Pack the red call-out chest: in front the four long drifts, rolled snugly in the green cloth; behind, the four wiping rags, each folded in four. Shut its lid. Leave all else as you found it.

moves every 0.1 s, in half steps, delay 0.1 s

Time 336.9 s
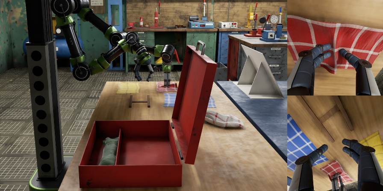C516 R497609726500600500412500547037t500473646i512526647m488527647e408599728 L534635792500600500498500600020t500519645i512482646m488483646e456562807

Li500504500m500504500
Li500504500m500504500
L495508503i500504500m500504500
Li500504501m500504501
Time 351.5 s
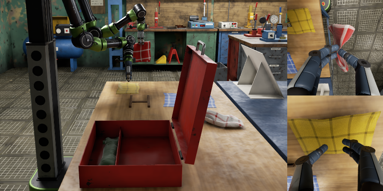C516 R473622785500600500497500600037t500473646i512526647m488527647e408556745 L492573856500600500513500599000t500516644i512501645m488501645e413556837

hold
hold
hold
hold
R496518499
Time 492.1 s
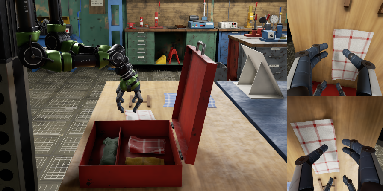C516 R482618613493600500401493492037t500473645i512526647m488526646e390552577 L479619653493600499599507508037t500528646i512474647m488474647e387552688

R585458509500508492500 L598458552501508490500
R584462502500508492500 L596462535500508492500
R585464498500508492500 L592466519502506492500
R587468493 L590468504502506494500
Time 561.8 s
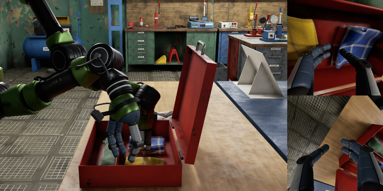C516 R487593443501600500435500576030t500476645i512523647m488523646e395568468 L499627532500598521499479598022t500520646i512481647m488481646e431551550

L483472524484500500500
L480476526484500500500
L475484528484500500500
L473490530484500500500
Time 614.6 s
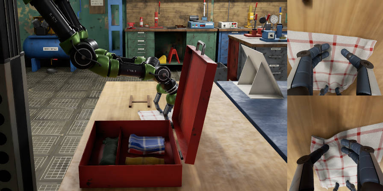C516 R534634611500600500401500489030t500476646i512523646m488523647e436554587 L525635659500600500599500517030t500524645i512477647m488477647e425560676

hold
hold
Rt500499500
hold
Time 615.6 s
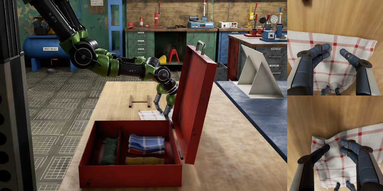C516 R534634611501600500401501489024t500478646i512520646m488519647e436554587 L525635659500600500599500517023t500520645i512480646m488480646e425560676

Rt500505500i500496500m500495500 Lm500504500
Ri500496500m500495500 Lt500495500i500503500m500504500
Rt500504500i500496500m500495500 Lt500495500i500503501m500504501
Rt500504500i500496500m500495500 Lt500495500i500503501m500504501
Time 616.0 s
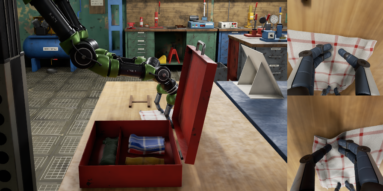C516 R534634611501600500401501489015t500483645i512516646m488514647e436554587 L525635659500600500599500517016t500516645i512483646m488483646e425560676

Rt500504500i500496500m500495500 Lt500495500i500504501m500504500
Rt500504500i500496500m500495500 Lt500495500i500504500m500505500
Rt500504500i500496500m500495500 Lt500495500i500505500m500505500
Rt500504501i500496500m500495500 Lt500495500i500504500m500505500
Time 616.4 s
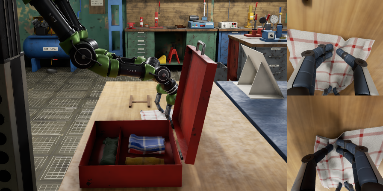C516 R534635610501600500401501489005t500488645i512511646m488508647e436554587 L525635659500600499599500517007t500511646i512487646m488487647e425560676

Ri500496500m500495500 Lt500494500i500504500m500501500
Rt500504501i500495500m500494500 Lt500494500i500505500
Rt500499500i500495500m500495500 Lt500499499i500505500m500500499
Ri500494500 Li500506500
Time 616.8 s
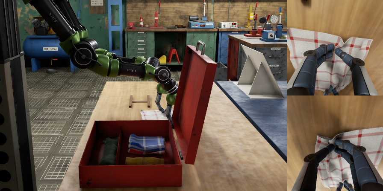C516 R534634611501600500401501489000t500490646i512509647m488504647e436554587 L525634659501600499599500517002t500507647i512490647m488487647e425560676

Ri500493499 Lt500495498i500503499m500503499
Ri500493499 Lt500488496i500506498m500507498
Rt500505498i500496498m500496498 Lt500483492i500509495m500511496
Rt500511496i500493496m500491496 Lt500482491i500511494m500513495
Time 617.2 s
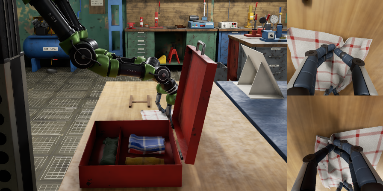C516 R534634611501600500401501489000t500488646i512504647m488502647e436554587 L525635659500600500599500517000t500506646i512492647m488488646e425560676

Rt500517492i500489493m500487493
R496508499t500517492i500488494m500486493 Li500512495
hold
hold
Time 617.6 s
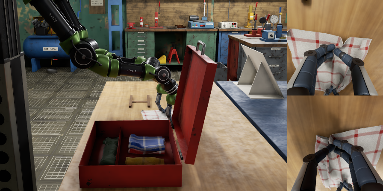C516 R534635611501600500401501489000t500490645i512504646m488502647e436554587 L525635659500600499599500517000t500505645i512491646m488489646e425560676

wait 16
R494496498 L496496501
R494484498 L496482501
R496464499 L496464501
R498446499 L498446501
R496434499 L496434501
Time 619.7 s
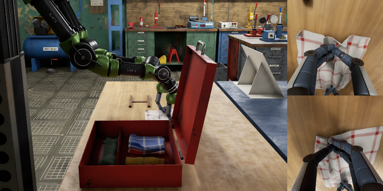C516 R534633611500600500401500489000t500490645i512503646m488502647e435555587 L525633659500600499599500517000t500504645i512491646m488490646e424560676

R496430499 L496430501m500510496
R494430498 L498430501500502500500
R494432498 L498432499500504500500
R488434497500502500500 L500434500500508500500
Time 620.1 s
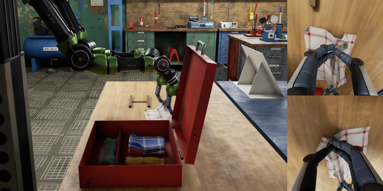C516 R533622611500600500401500489000t500490645i512502646m488502647e433556587 L524622659500600499599500517000t500504645i512491646m488490646e423561676

R483434495500504500500 L498434501502510501500
R475436493 L496434501500512500500
R469436494500504500500 L494436500500512500500
R466438495500506500500 L492438500500512500500
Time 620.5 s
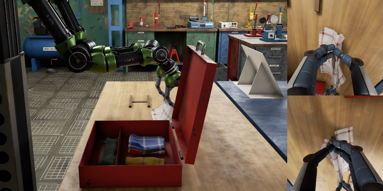C516 R531612610500600500400500490000t500490645i512502646m488502647e430558586 L525612659500600500599500512000t500504645i512491646m488490646e422561676

R466438497500508500500 L492438500500512500500
R466440497499512502500 L489440501500512500500
R463442498499512502500 L487442503500512500500
R465452499498510501500 L485452502500510500500
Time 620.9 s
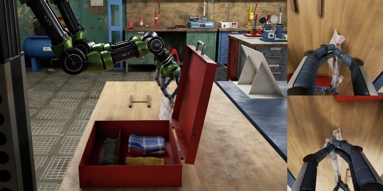C516 R526602610501600500400501494000t500490645i512502646m488502647e426559585 L523602659501600499600500505000t500504645i512491646m488490646e422561677

R471462500498508499500 L485462500500508500500
R482476499 L490476499
R490488499500504500500
hold
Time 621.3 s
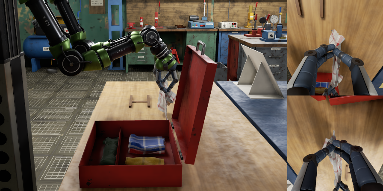C516 R522595610501600500400501499000t500490645i512502646m488502647e423561585 L522595659501600499600499500000t500504645i512492646m488490646e422562677

hold
L498498501
hold
hold
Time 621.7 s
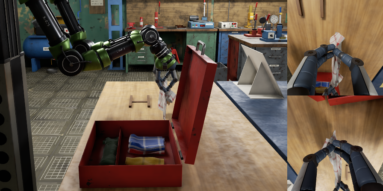C516 R522595610500600500400500500000t500490645i512502646m488502647e423561585 L522595659500600499600500500000t500503645i512492646m488490646e422561677

hold
hold
hold
hold
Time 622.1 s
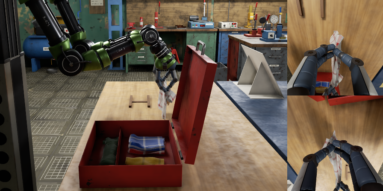C516 R521595610500600500400500500000t500490645i512502646m488502647e423561585 L521595659500600499600500500000t500504645i512492646m488490646e422562677

hold
hold
hold
hold
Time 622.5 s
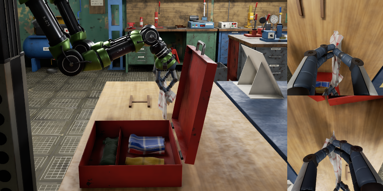C516 R521595610500600500400500500000t500490645i512502646m488502647e423561585 L521595659500600499600500500000t500504645i512492646m488490646e422561677

hold
hold
hold
R496506499 L496506501
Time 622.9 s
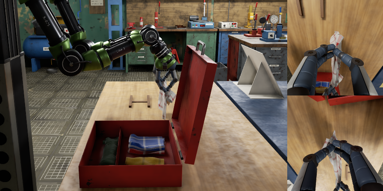C516 R521595610500600500400500500000t500490645i512502646m488502647e423561585 L521595659500600499600500500000t500504645i512492646m488490646e422561677

R492514498 L494516500
R488528497501500498500 L489528501501500498500
R485536496501500496500 L485536502501500496500
R482540497500500494500 L482540504
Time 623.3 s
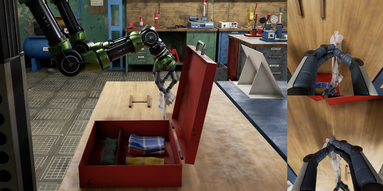C516 R521597609500600500400500500000t500490645i512502646m488502647e422561585 L521597659501600499600499500000t500504645i512492646m488490646e421562677

R480542497 L481542503502500494500
R478540498500500494500 L477542502500500494500
R474540497500500492500 L474540503500500492500
R471538498501500490500 L470536502501500490500
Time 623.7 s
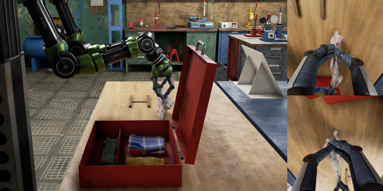C516 R518603609503600500400503500000t500490645i512501645m488502647e417563584 L518604659503600500600497500000t500504645i512491646m488490646e416564678

R468536497499500489500 L468534502501500488500
R465534499499500487500 L464534503501500488500
R461534498499500487500 L462534502499500487500
R461532500501500488500 L460532502499500487500
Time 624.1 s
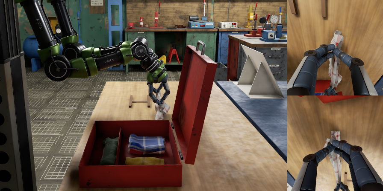C516 R514610609509600500400509500000t500490645i512501645m488502647e410565582 L514610659509600500600491500000t500504645i512491646m488490646e408566680

R459532499501500490500 L459532499499500487500
R461532500501500490500 L459532499501500490500
R461532500499500489500 L460532502501500490500
R461534498499500487500 L462534502501500490500
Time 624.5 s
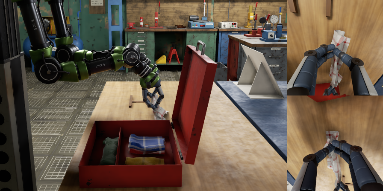C516 R508615609515599500401515500000t500490645i512500645m488502647e401567579 L508615659515599499599485500000t500504645i512491646m488490646e399568682

R461532498499500487500 L462534502501500488500
R461534498501500488500 L461534500501500488500
R461532500501500488500 L461532500499500487500
R461532500501500488500 L460532502499500487500
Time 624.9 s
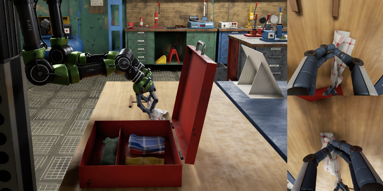C516 R502620609521598500402521500000t500490645i512500645m488502647e393568577 L502620659521598500598479500000t500504645i512491646m488490646e390568684

R461530500499500487500 L460530502499500487500
R459530499499500489500 L458530501501500488500
R457528499499500489500 L458528501501500490500
R457526499501500490500 L458526501501500490500
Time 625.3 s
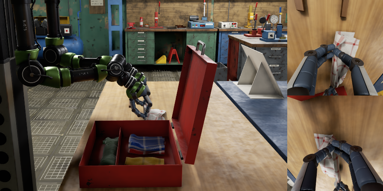C516 R496625609528596500404528500000t500490645i512500645m488502647e386569574 L496626659528596500596472500000t500504645i512491646m488490646e382568686

R455526498501500490500 L456524501499500489500
R455522498501500490500 L454522500499500489500
R455520498501500490500 L454520500501500490500
R459516499501500490500 L460516502501500490500
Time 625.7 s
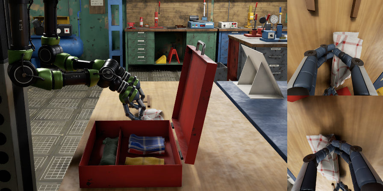C516 R490630609533594500406533500000t500490645i512500645m488502647e379568570 L490630659533594499594467500000t500503645i512491646m488490646e375568689

R467512499500500492500 L466512501
R479508501
L487504501
hold
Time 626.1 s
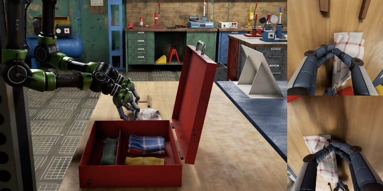C516 R485632609537593500407537500000t500490645i512500645m488502647e375567567 L485632659537593500593463500000t500503645i512491646m488490646e370567692

hold
hold
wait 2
Rt500513494i500495497m500489494
Rt500503498i500506500m500501498
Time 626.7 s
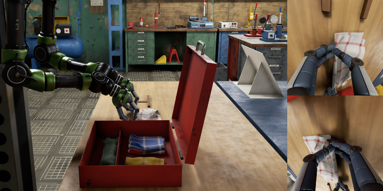C516 R484632609537593500407537500000t500490645i512500645m488502647e374567567 L484632659537593500593463500000t500503645i512491646m488490646e370567692

Rt500492500i500517502m500514499
Rt500487501i500521502m500518500
Rt500486502i500516502m500518501
Rt500493501m500510501
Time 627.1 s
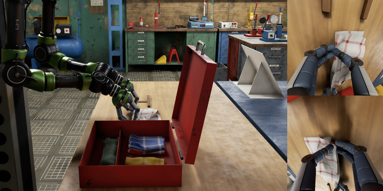C516 R484632609537593500407537500010t500485645i512512646m488511646e374567567 L484632659537593500593463500000t500502644i512492646m488492645e370567692

Rm500504500
hold
hold
R498498499499500502500
R498498499499500504500
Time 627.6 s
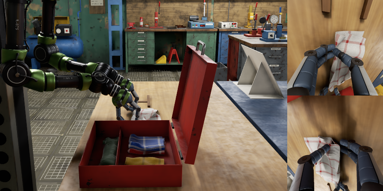C516 R484632609537593500407537500026t500478646i512520647m488521647e374567567 L484632659537593500593463500000t500502644i512492646m488492645e370567692

R498498499500500506500
R498500499500500508500
R500500500500500508500
R500498500499500510500
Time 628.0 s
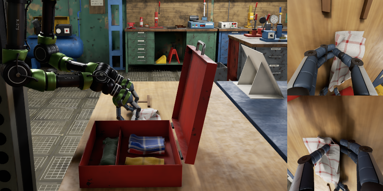C516 R484632609534594500406534500026t500478646i512520647m488521647e375568567 L484632659537593500593463500000t500502644i512492646m488492645e370567692

R500498500501500513500
R500498500501500513500
R499498502501500513500
R498498499499500512500
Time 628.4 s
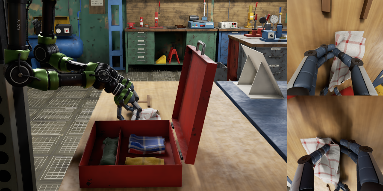C516 R484632609528596500404528500026t500478646i512520647m488521647e377568569 L484632659537593500593463500000t500502644i512492646m488492645e370567692

R498498499499500512500
R498498499499500510500
hold
hold
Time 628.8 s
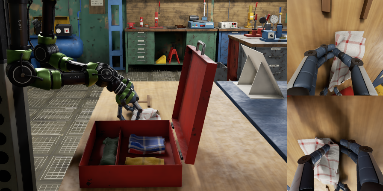C516 R484632609522598500402522500026t500478646i512520647m488521647e379568570 L484632659537593500593463500000t500502644i512492646m488492645e370567692

hold
hold
R496500505500500508500t500492500i500509500m500508500
R494502509500500515500t500483500i500517500m500516500
R495504511501502521500t500476500i500524500m500524500
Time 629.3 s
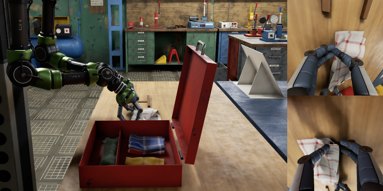C516 R484632609520598500402520500029t500476646i512522647m488523647e380568570 L484632659537593500593463500000t500502644i512492646m488492645e370567692

R499502512499500525500t500478500i500522500m500522500
R503500513500500523500i500515500
R505498512501500521500
R508498508500500516500
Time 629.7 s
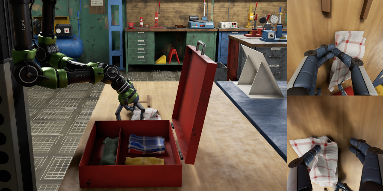C516 R484633611508600500400508500079t500451646i512547647m488547647e385569573 L484632659537593500593463500000t500502644i512492646m488492645e370567692

R511498507
R511498505500500506500m500501500
R514500504
R514500502
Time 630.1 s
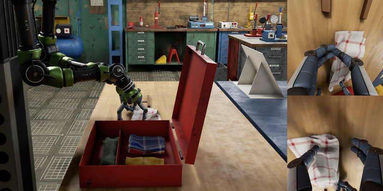C516 R485633612501600499400501500083t500449646i512549647m488549647e390569576 L484632659537593500593463500000t500502644i512492646m488492645e370567692

R514500502
R515498500
R515498498
R514500495
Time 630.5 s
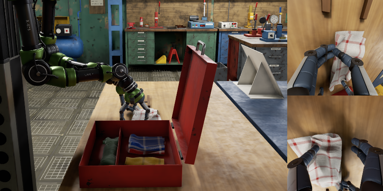C516 R488633613500600500400500500083t500449646i512549647m488550647e392568577 L484632659537593500593463500000t500502644i512492646m488492645e370567692

R514500495
R514498495
R513498497
R513498497
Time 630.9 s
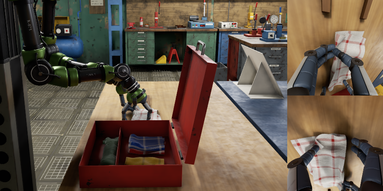C516 R490633612500600500400500500083t500449646i512549647m488550647e394568577 L484632659537593500593463500000t500502644i512492646m488492645e370567692

R511498497
hold
hold
R498500499
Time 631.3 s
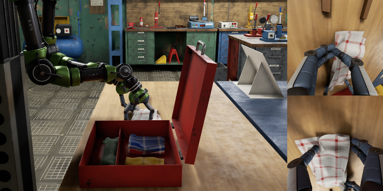C516 R492633612500600500400500500083t500449646i512549647m488550647e396568578 L484632659537593500593463500000t500502644i512492646m488492645e370567692

hold
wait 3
R496492499501500498500
R495484496
R495476495499500496500
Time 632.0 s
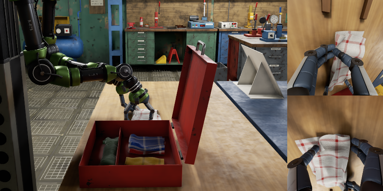C516 R492633612500600500400500500083t500449646i512549647m488550647e396568578 L484632659537593500593463500000t500502644i512492646m488492645e370567692

R494470492500500494500
R496470493500500492500
R496474491500500492500
R505480491501500490500
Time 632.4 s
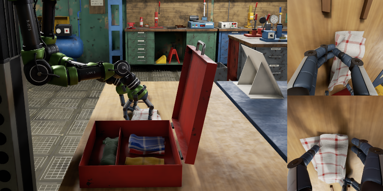C516 R492628611504600500400504500083t500449646i512549647m488550647e393568577 L484632659537593500593463500000t500502644i512492646m488492645e370567692

R511484489499500489500
R522488487499500489500
R530490488501500490500
R534492489501500490500
